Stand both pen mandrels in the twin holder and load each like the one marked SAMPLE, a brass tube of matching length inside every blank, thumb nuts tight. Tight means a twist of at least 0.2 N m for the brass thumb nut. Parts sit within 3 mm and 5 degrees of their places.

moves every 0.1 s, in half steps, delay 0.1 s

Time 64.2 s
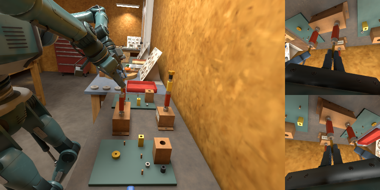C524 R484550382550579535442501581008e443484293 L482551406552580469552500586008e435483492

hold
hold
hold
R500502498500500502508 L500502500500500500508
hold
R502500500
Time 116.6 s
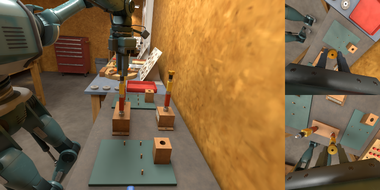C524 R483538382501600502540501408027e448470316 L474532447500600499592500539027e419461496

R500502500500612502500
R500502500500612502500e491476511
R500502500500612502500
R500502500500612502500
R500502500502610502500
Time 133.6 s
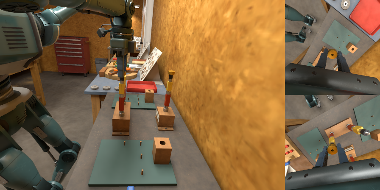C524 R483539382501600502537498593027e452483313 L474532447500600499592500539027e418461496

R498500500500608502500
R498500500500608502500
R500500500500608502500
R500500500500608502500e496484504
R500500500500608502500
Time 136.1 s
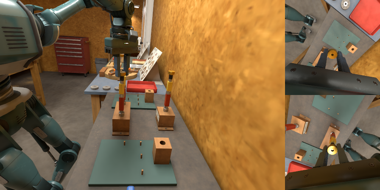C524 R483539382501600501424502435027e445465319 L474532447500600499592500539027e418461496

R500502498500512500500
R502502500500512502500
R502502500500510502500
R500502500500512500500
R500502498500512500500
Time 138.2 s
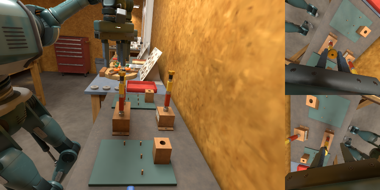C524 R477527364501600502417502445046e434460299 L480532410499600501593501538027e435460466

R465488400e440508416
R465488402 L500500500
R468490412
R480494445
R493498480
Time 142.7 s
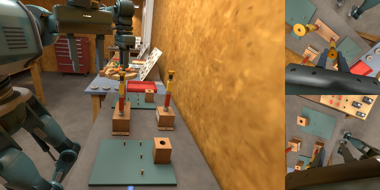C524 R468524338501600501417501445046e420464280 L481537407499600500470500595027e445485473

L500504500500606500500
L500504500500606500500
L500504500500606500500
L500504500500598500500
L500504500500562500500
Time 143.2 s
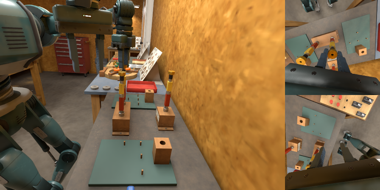C524 R468524338501600501417501445046e420464280 L481537407499600500560501580027e446489473

L500504500500524500500
hold
hold
L500500500
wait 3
L500502500500454500510
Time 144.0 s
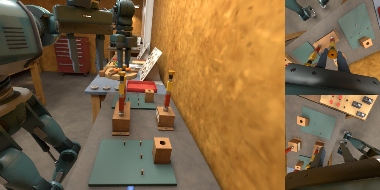C524 R468524338501600501417501445046e420464280 L481537407499600500568501573027e446489473

L500504500500410500509
L500504500500392500500
L500506500500392500500
L500506500500390500500
L500500500500390500500e496484500
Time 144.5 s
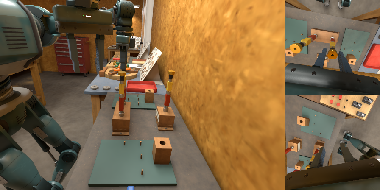C524 R468524338501600501417501445046e420464280 L481538407499600500483500599036e445488473

L500498500500390500500
L500498500500392500500
L500500500500390500500
L500500500500390500500
L500500500500392500500e496484500
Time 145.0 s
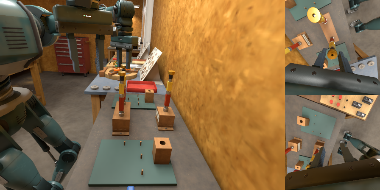C524 R468524338501600501417501445046e420464280 L481538407499600500407499537036e445484473

L500500500500392500500
L500500500500392500500
L500500500500390500500
L500500500500392500500
L500500500500392500500e494480496
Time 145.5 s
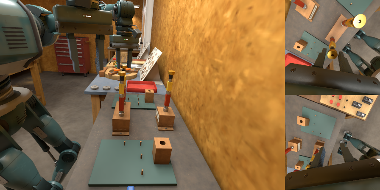C524 R468524338501600501417501445046e420464280 L481538407499600500419499441036e444481473

L500500500500390500500
L500500500500390500500
L500500500500392500500
L500500500500392500500
L500500500500392500500
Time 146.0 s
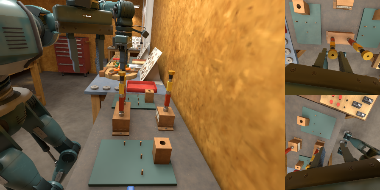C524 R468524338501600501417501445046e420464280 L481538407499600499508499400036e442476472

L500500500500392500500e493476490
L500498500500392500500
L500498498500392500500
L500500500500392502500
L502500500500390500500
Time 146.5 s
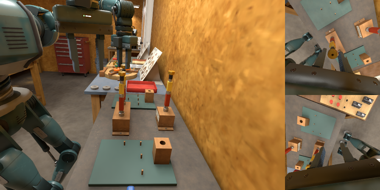C524 R468524338501600501417501445046e420464280 L481538407499600500588501453036e440470469

L500500500500390500500
L498500500500406500485
L500500500500482500500
L500500500500566500500
L500500500500604500500e507518510
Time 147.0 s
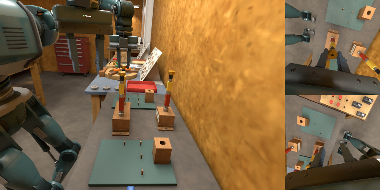C524 R468524338501600501417501445046e420464280 L481538407499600500599501488027e440468469

L500500500500612500500
R500500500 L500500500500612500500
L500500500500612500500
L500500500500612500500
L500500500500614500500
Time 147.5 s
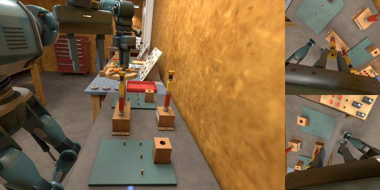C524 R468524338501600501417501445046e420464280 L481538407499600500540500408027e442474471

L500500500500612500500e504516506
L500500500500612500500
L500500500500612500500
L500500500500612500500
L500500500500612500500
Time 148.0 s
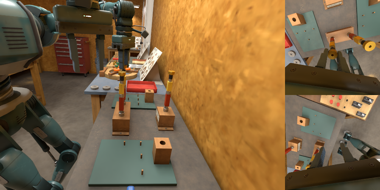C524 R468524338501600501417501445046e420464280 L481538407499600500441499420027e443479472

L500500500500612500500e502512504
L500502500500614500500
L500502500500612500500
L500502500500610500500
L500502500500612500500
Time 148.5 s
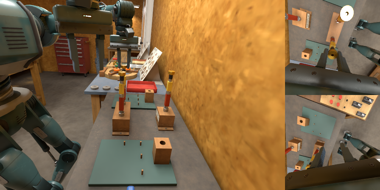C524 R468524338501600501417501445046e420464280 L481538407499600500401499510027e444483473

L500502500500614500500
L500502500500614500500e502510502
L500502500500612500500
L500502500500612500500
L500502500500612500500
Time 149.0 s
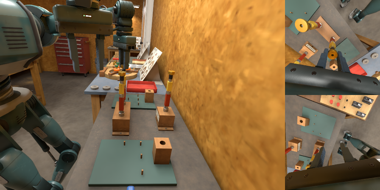C524 R468524338501600501417501445046e420464280 L481538407499600500459500591027e445487473

L500502500500612500500
L500502500500612500500
L500502500500614500500e500506502
L500502500500612500500
L500502500500604500500
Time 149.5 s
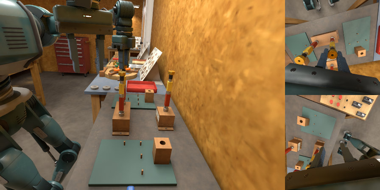C524 R468524338501600501417501445046e420464280 L481538407500600500558501581027e446489473

L500502500500566500500
L500502500500524500500
hold
hold
L500502500500454500510
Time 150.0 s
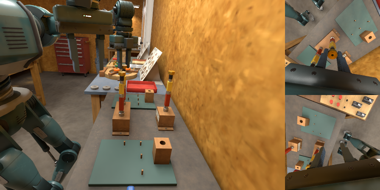C524 R468524338501600501417501445046e420464280 L481538407500600499580501560027e446490473

L500502500500406502509
L500502500500388502500
L500498500500388500500e496484502
L500498500500388498500
L500500500500390500500
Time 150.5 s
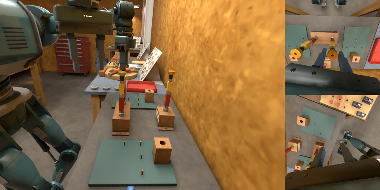C524 R468524338501600501417501445046e420464280 L481538407499600500496500600036e445488473

L500500500500390500500
L500500500500386500500
L500500498500388500500e496484498
L500500500500388500500
L500498500500388500500
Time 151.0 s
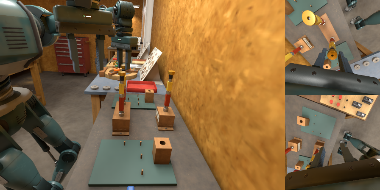C524 R468524338501600501417501445046e420464280 L481538407499600500412499547036e445485473

L500500500498388500500
L500500500500388500500
L500500500500388500500e496482498
L500500500500388500500
L500500500500390500500
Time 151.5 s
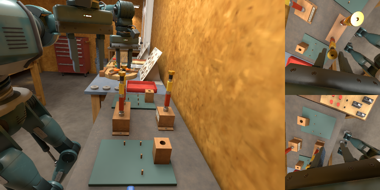C524 R468524338501600501417501445046e420464280 L481538407499600500415499447036e444481473

L500500500500390500500
L500500500500388500500
L500500500500388500500e494478494
L500498500500388500500
L500498500500388500500
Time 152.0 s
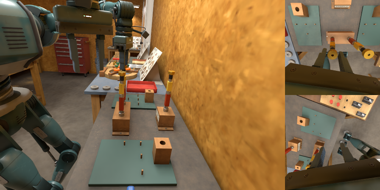C524 R468524338501600501417501445046e420464280 L481538407499600500502500400036e442476472

L500500500500388500500
L500500500500388500500
L500500500500388500500e491476493
L500500500500388500500
L500500500500390500500
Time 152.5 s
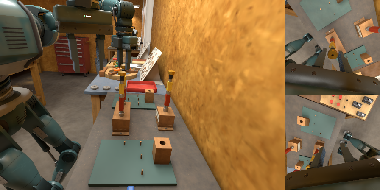C524 R468524338501600501417501445046e420464280 L481538407499600500587500451036e441471470

L500500500500388500500
L500500498498402500486
L500500500500480500500
L500500500500564500500
L500500502500604500500
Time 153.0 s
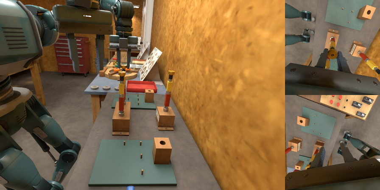C524 R468524338501600501417501445046e420464280 L481538407500600500599500487027e440469469

L500500502500612500500
L500500500500612500500e506518506
L500500500500612500500
L500500500500612500500
L500500500500612500500
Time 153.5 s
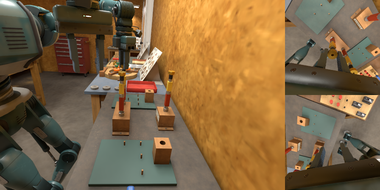C524 R468524338501600501417501445046e420464280 L481538407499600499539500408027e442475471

L500500500500612500500
L500500500500612500500
L500500500500612500500e504512504
L500502500500612500500
L500502500500614498500
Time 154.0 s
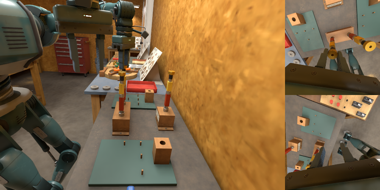C524 R468524338501600501417501445046e420464280 L481538407499600500441499420027e443479472

L500502500500614500500
L500502500500612500500
L500502500500612500500
L500502500500612500500
L500502500500612500500e502508500
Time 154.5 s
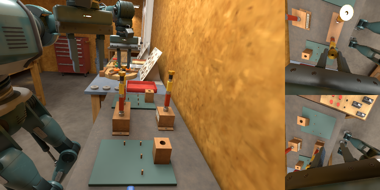C524 R468524338501600501417501445046e420464280 L481538407499600500401499512027e445484473

L500502500500612500500
L500502500500612500500
L500502500500612500500
L500502500500612500500
L500502500500612500500
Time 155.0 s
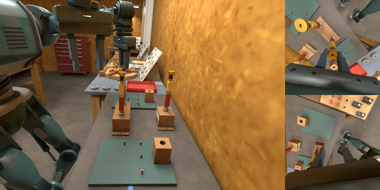C524 R468524338501600501417501445046e420464280 L481538407499600500460500592027e445487473

L500502500500612500500
L500502500500612500500
L500502500500612500500e500506502
L500502500500612500500
L500502500500604500500
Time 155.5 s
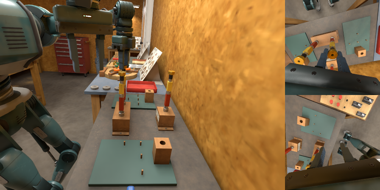C524 R468524338501600501417501445046e420464280 L481538407499600500559500581027e446490473

L500502500500566500500
L500502500500526500500
hold
hold
L500502500500452500510
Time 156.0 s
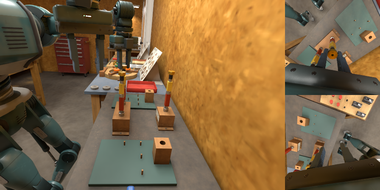C524 R468524338501600501417501445046e420464280 L481538407500600500580501560027e446491473

L500502500500406500508
L500502500500388500500e498488500
L500498498498388500500
L500498498498388500500
L500500502500388500500
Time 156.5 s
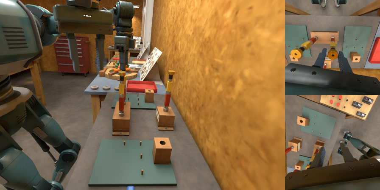C524 R468524338501600501417501445046e420464280 L481539407499600499497501600035e446488473

L500500502500388500500e496484500
L500500500500388500500
L500498500500388500500
L500500500498388500500
L500500500498388500500
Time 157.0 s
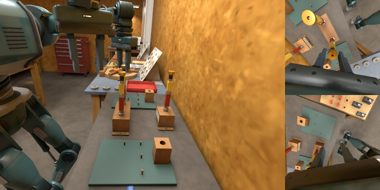C524 R468524338501600501417501445046e420464280 L481539407499600500412500547035e445485473

L500500500500388500500
L500500500500388500500e496482498
L500500500500390500500
L500498500500388500500
L500500500500388502500
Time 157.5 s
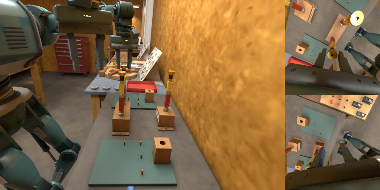C524 R468524338501600501417501445046e420464280 L481539407499600500415500448035e444481473

L500500500500388500500
L500500500500388500500e494478496
L500500498500388500500
L500500498500388500500
L500500500500388500500
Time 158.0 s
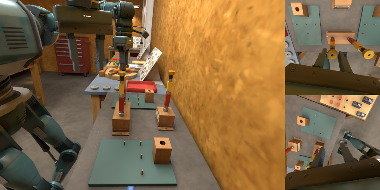C524 R468524338501600501417501445046e420464280 L481539407499600500502500400035e443477472

L500500500500388500500
L500500500500388500500
L500500500500388500500e491476493
L500498500500388500500
L500498500500390500500
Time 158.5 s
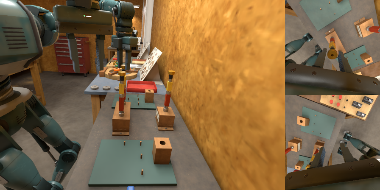C524 R468524338501600501417501445046e420464280 L481539407499600500588501452035e441471470

L500500500500388500500
L500500500500402500486
L500500500500482500500
L500500500500564500500
L500502500500604500500
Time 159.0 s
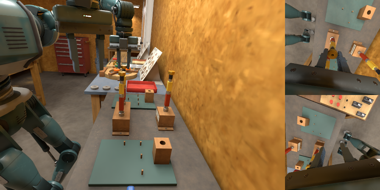C524 R468524338501600501417501445046e420464280 L481539407499600500599500487027e440470469

L500502500500612500500
L500502500500612500500e507518508
L500502500500612500500
L500502500500612500500
L500502502500612500500
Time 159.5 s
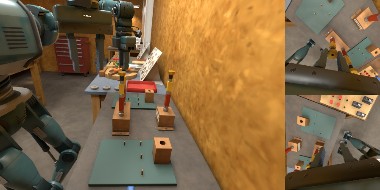C524 R468524338501600501417501445046e420464280 L481539407499600500539500408027e442475471

L500502500500612500500
L500502500500612500500
L500502500500612500500
L500502500500612500500e502510502
L500502500500612500500
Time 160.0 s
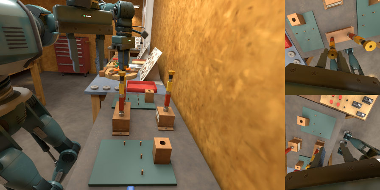C524 R468524338501600501417501445046e420464280 L481539407499600500440499420027e444480472

L500502500500612500500
L500502500500612500500
L500502500500612500500
L500502500500612500500
L500502500500612500500
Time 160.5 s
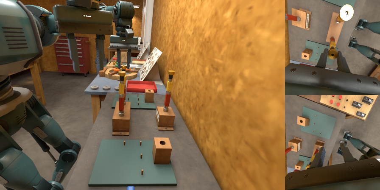C524 R468524338501600501417501445046e420464280 L481539407499600500401499511027e445484473

L500502500500612500500
L500502500500612500500e500508504
L500502500500612500500
L500502500500614500500
L500502500500612500500
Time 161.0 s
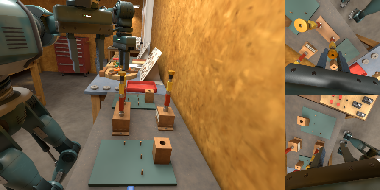C524 R468524338501600501417501445046e420464280 L481539407500600500460500591027e445487473

L500502500500612500500
L500502500500612500500
L500502500500612500500
L500502500500612500500
L500502500500604502500e500502500
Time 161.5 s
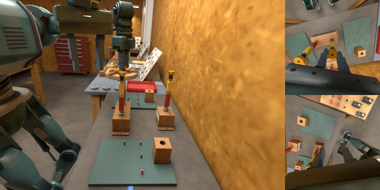C524 R468524338501600501417501445046e420464280 L481539407500600500559500581027e446491473

L500502500500566502500
hold
L500502500500504500500
hold
L500502500500492500510
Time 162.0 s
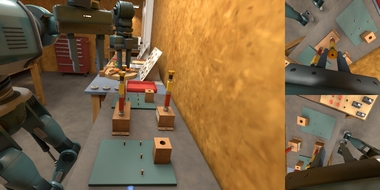C524 R468524338501600501417501445046e420464280 L481539407499600500580501560027e446490473

L500502500500452500508
L500502500500412500500
L500500498500392500500
L500500498500388500500
L500500500500388500500
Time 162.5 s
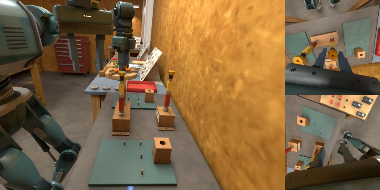C524 R468524338501600501417501445046e420464280 L481539407499600500517500599035e446489473

L500500502500388500500
L500500502500388500500e496484502
L500498500500388500500
L500498498500388500500
L500500500500388500500
